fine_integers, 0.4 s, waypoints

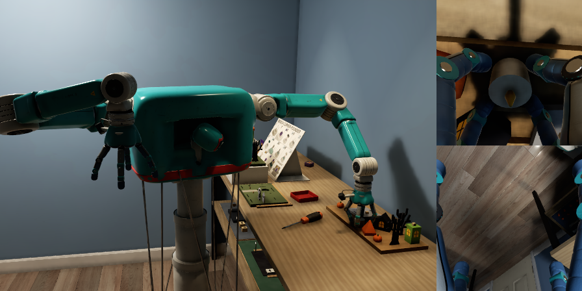R 381 -298 364, 0 1 -100, 29 96 1, 126, tips 0 -73 123, 72 0 123, 0 72 123, -72 0 123. L 260 587 38, -1 0 -100, -79 -61 0, 45, tips 0 29 123, 29 0 123, 0 -29 123, -29 0 123. Base. Camera 1315 -451 658, -89 38 -23, 39 92 0
38069,-29769,36406,4665,31057,112,12610,0,-7258,12321,7239,0,12327,0,7239,12327,-7238,0,12328,25967,58732,3750,28173,-13892,-143,4477,0,2877,12294,2947,0,12295,0,-2940,12287,-2935,0,12309,0,0,0

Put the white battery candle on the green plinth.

38075,-29768,36403,4665,31059,112,12610,0,-7253,12323,7235,0,12329,0,7235,12329,-7235,0,12329,25930,58786,3832,28231,-13767,-151,3136,0,2171,12295,2150,0,12297,0,-2260,12286,-2101,0,12312,-5,0,1
